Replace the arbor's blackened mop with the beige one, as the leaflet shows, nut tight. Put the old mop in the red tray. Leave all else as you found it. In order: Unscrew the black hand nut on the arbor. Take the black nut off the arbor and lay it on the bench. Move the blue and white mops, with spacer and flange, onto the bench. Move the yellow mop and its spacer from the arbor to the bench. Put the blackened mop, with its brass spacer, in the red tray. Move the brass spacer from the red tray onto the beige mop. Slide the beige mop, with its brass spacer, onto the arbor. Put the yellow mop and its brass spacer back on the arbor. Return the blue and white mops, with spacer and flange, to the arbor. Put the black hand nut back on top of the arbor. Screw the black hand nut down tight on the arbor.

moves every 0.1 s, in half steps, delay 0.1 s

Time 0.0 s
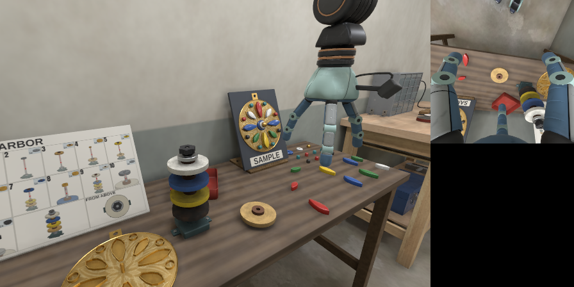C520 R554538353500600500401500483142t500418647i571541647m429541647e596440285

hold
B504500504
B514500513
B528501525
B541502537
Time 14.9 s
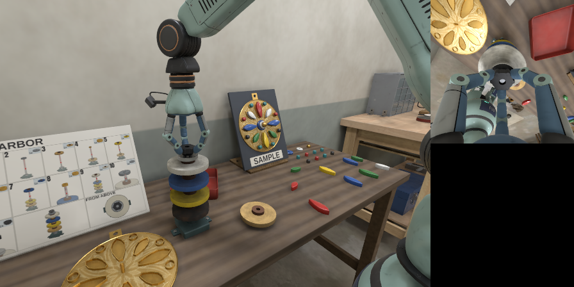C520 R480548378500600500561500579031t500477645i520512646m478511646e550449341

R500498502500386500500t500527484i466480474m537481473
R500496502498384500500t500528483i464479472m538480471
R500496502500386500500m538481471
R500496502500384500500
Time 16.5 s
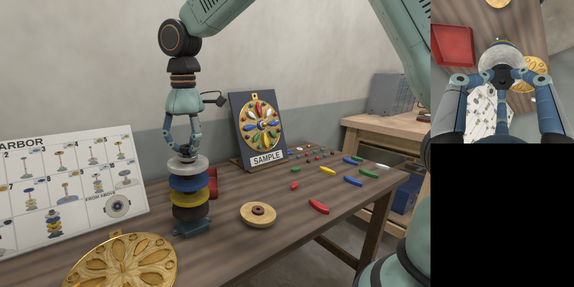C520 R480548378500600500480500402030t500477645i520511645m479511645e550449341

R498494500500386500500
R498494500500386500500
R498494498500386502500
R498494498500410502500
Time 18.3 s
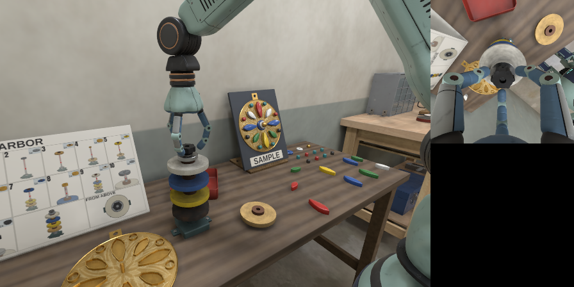C520 R480548378500600500570500429051t500467646i530517646m470516646e550449340

R500500500500610500500m500501500
R500500500500614500500
R500500500500612500500
R500500500500614500500
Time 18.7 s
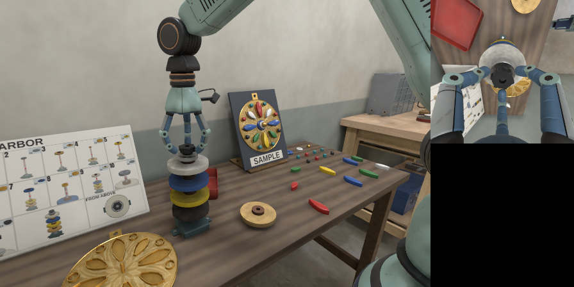C520 R480548378500600500484500401052t500467646i530517646m471517646e550449340

R500500500500614500500
R500500500500612500500
R500500500500614500500
R500500500500616500500
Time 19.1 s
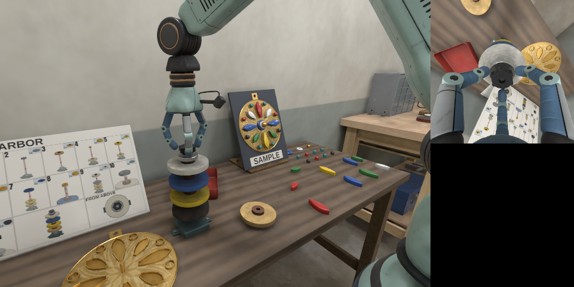C520 R480548378500600500420500440052t500467646i530517646m471517646e550449340

R500500500500614500500
R500500500500614500500
R500502500500614500500
R500502500500614500500
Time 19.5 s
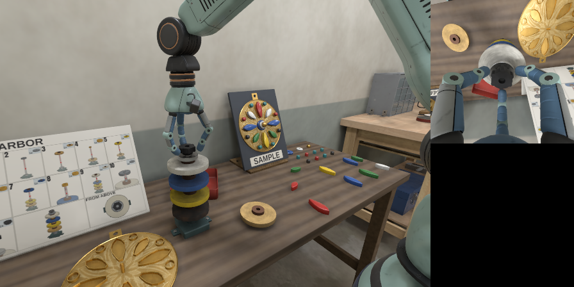C520 R480548378500600500406500534052t500467646i530517646m471517646e550449340

R500500500500612502500
R500500500500614502500
R500500500500616500500
R500500500500614500500
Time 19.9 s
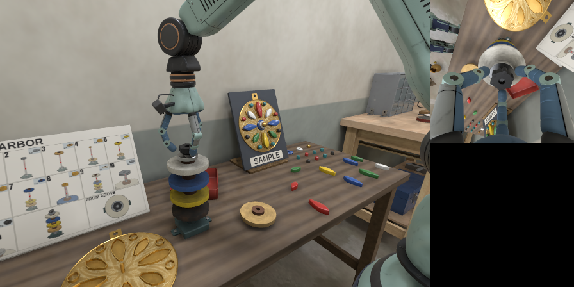C520 R480548378500600500466500594052t500467646i530517646m471517646e550449340

R500500500500612500500
R500500500500612500500
R500500500500616500500
R500500500500614500500
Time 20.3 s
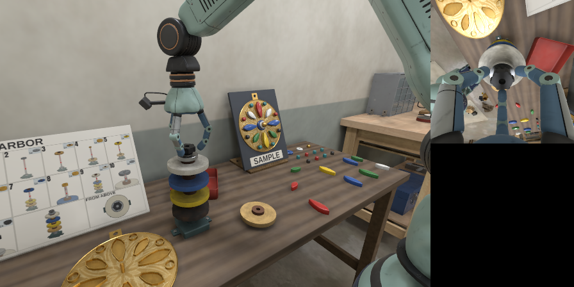C520 R480548378500600500549500587052t500467646i530517646m471517646e550449341

R500500500500616500500
R500500500502604500500
R500500500502564500500
R500500500500522500500
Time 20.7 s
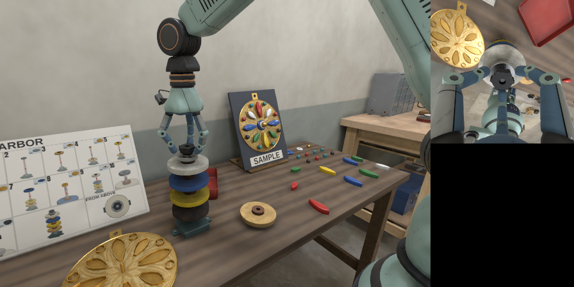C520 R480548378500600500593500536052t500467646i530517646m471517646e550449340

hold
hold
Rt500511500i490495500m509495500
hold
Rt500511500i490494500m510494500
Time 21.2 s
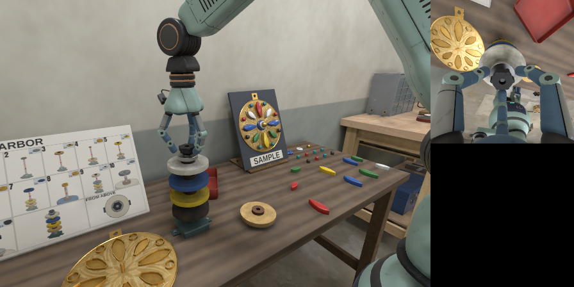C520 R480548378500600500595500532043t500472646i526515647m474515646e550449340

Rt500503499i495497499m504497499
Rt500514493i482489490m518489490
Rt500526485i469482478m531482478
R500500500500474500500t500529483i466480474m534480474
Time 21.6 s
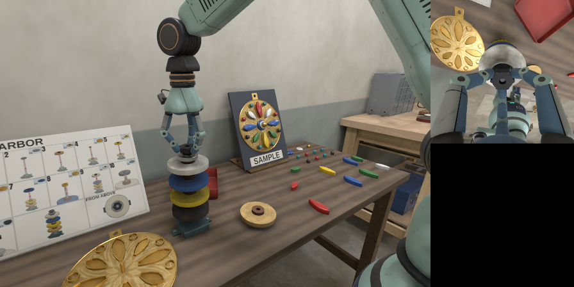C520 R480548378500600500595500532033t500476646i521512646m478513646e550449340

R500498500500428500500t500529482i465480473m535480473
R500498500500396500500
R500496500500386500500t500529483i466479473m536479473
R500496500500386500500
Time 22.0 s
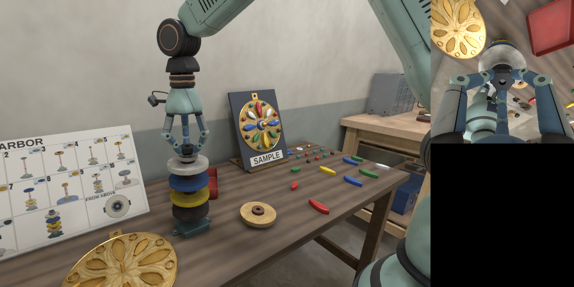C520 R480548378500600500561500579030t500478645i520512645m479512645e550449340

R500496502500386500500
R500496502500388500500
R500496502500388500500
R500496502500384500500
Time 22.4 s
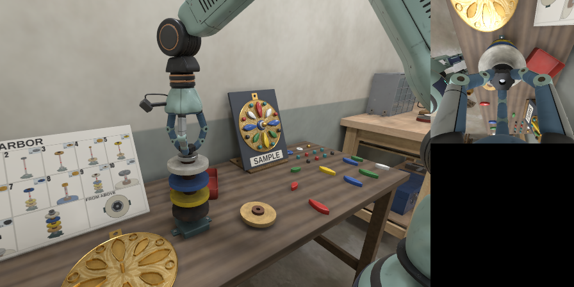C520 R480548378500600500480500598030t500477645i520512645m479512645e550449340

R500496502500384500500
R498496502500384500500
R498496502500386500500
R498496502500386500500
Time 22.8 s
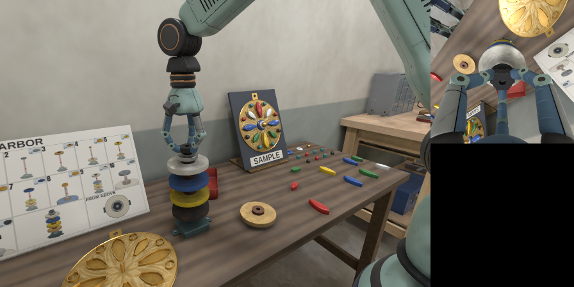C520 R480548378500600500412500547030t500477645i520511645m479512645e550449340

R498496502500386500500
R498496502500386500500
R498496502500384500500
R496496500500386500500
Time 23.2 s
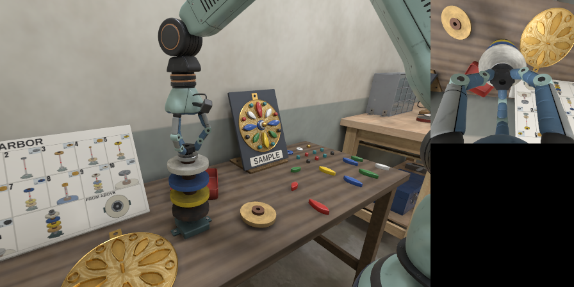C520 R481548378500600500407500463030t500477645i520511645m480512645e550448340

R496494500500384500500
R498494500500388500500
R498494500500386500500m534478473
R498494500500386500500
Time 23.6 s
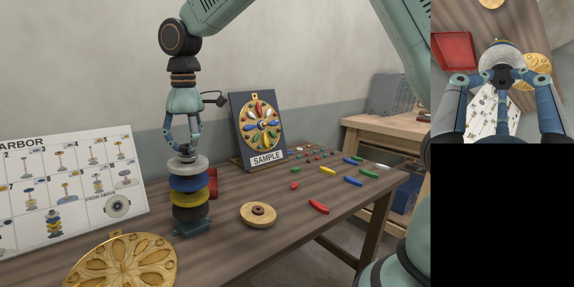C520 R480548378500600500459500409030t500477645i520511645m480512645e550449340

R498494500500384500500
R498494498502386500500
R498494498502386500500
R498494498500410500500
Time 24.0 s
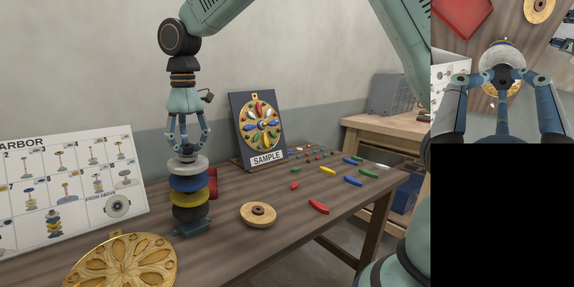C520 R480548378500600500543500410030t500477645i520512645m479512645e550449340

R498494498500458500500
hold
hold
Rt500523488i472484482m527482481
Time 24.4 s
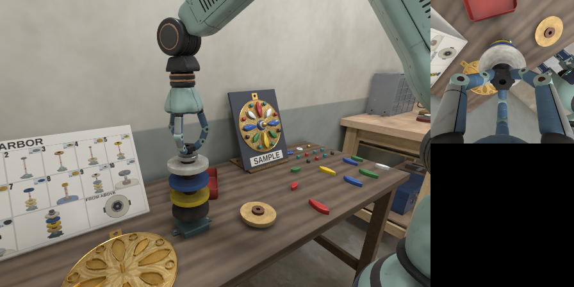C520 R480548378500600500575500434031t500477645i520512645m479512645e550449340

Rt500508497i490494496m510493496
Rt500499500i501500500m499500500
Rt500497500i502501500m498501500
Rt500496500i503502500m496502500
R500498500500500500500t500492500i506504500m493504500
Rt500492501i507504500
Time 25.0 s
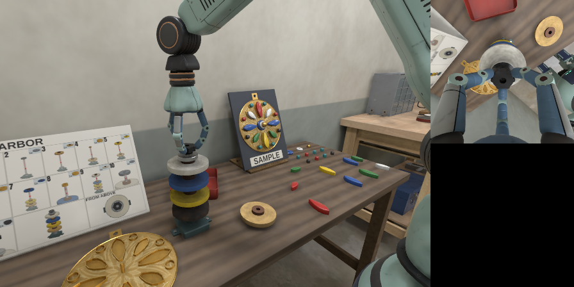C520 R480547378500600500575500434039t500473646i524514646m476514646e550448340

Rt500495501i505503501
R500502500500508500500i502501500
R500502500500548500500t500499500
R502500500500592500500m500500501
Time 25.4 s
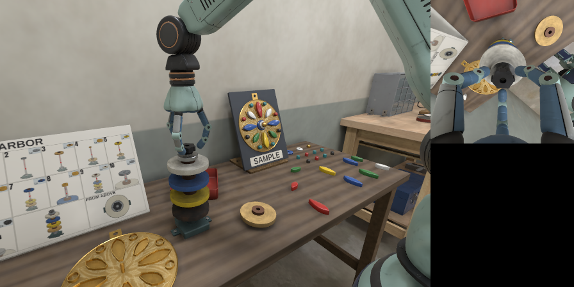C520 R480547378500600500574500432051t500467647i530517647m471517646e550449340

R502500500500612500500
R500500500500612502500
R500500500500614502500
R500500500500612500500
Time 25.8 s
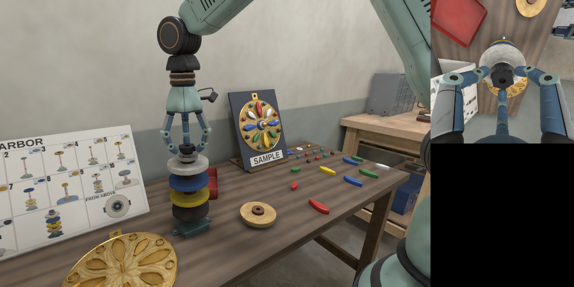C520 R480547378500600500505500400052t500466646i529517646m471517647e550448340

R500500500500612500500
R500500500500614500500
R500500500500614500500
R500500500500614500500
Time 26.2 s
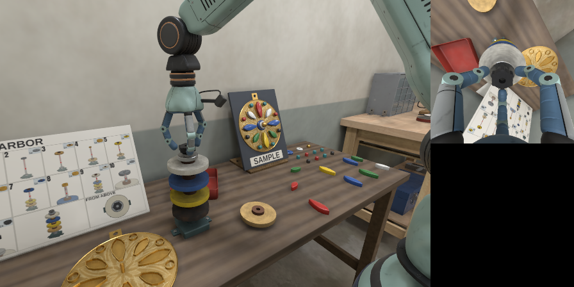C520 R480547378500600501427500432051t500466646i529517646m471517647e550448340

R500500500500616500500
R500502500500614502500
R500502500500614502500
R500500500500612500500
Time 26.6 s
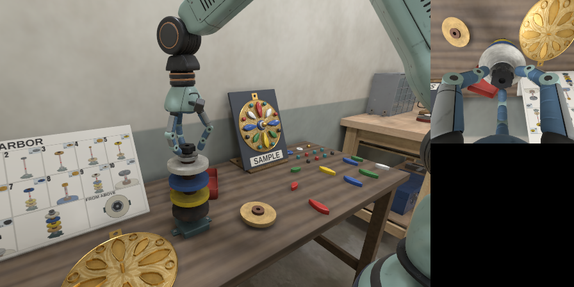C520 R480547378500600501401500513051t500466646i529517646m471517647e550448340

R500500500500614500500
R500500500500614502500
R500500500500614502500
R500500500500616500500
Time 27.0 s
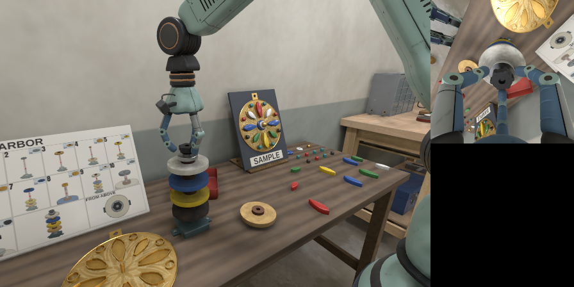C520 R480547378500600500445500583051t500466646i529517646m471517647e550448340

R500500500500612500500
R500500500500614500500
R500500500500614502500
R500500500500614502500
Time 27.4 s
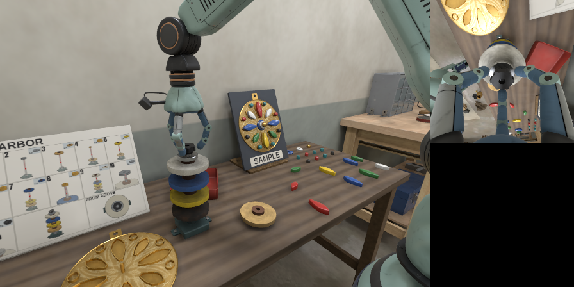C520 R480547378500600500529500596051t500466646i529517646m471517647e550449340

R500500500500614500500
R500500500500606500500
R500500500500568500500
hold
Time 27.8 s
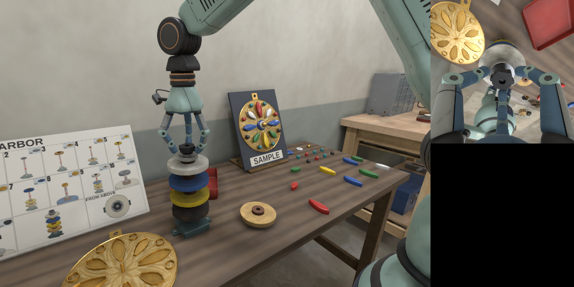C520 R480547378500600500593500536051t500466646i529517646m471517647e550449340

hold
hold
R500500500500500500500t500511500i490494500m511493499
hold
Rt500512500i490494500m510494500
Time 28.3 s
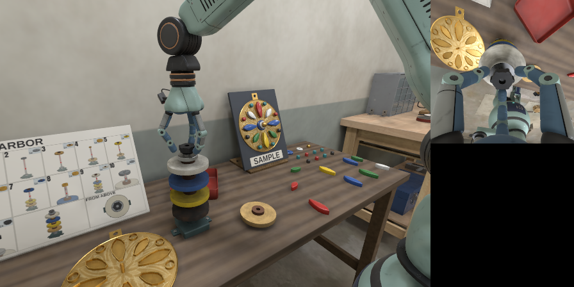C520 R480547378500600500595500532048t500468646i528516646m473516647e550449340

Rt500506497i491495496m509495496
Rt500516491i478488487m523487486
Rt500519490i475486484m526485483
R498500500500474500500t500519491m526485484
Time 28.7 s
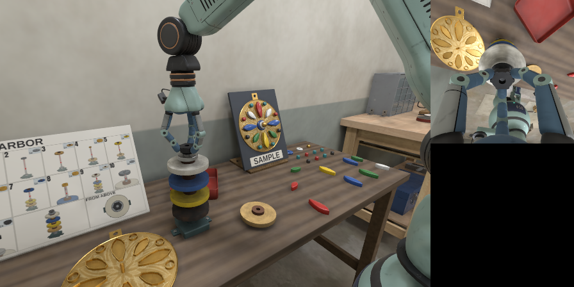C520 R480548378500600500595500532032t500476645i521512646m479512646e550449340

R498498500500428500500t500520490i475486484m527485483
R500498500500396500500t500522489i473484482m530484481
R500498500500386500500t500525487i469482479m533482477
R500498500500384500500t500527485i466481475m536481473
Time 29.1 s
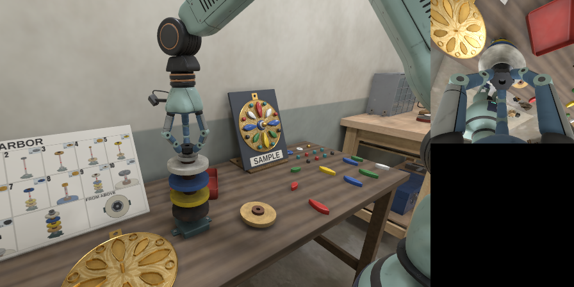C520 R480548378500600500571500571031t500476645i520512645m479511646e550449340

R500498500500384500500t500529483i465480473m537480471
R500496500500384500500
R498496500500386500500
R498496500500384500500
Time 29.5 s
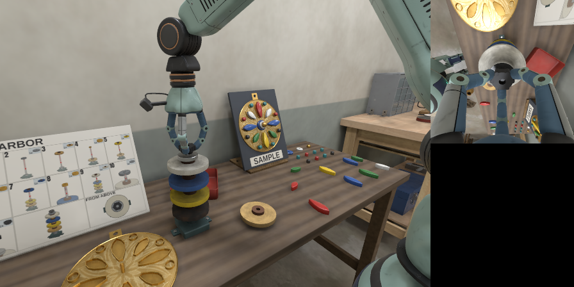C520 R480548378500600500479500598030t500477645i520511645m479511646e550449340

R500496500500386500500
R500496500500386500500
R498496500500386500500
R498496500500386498500
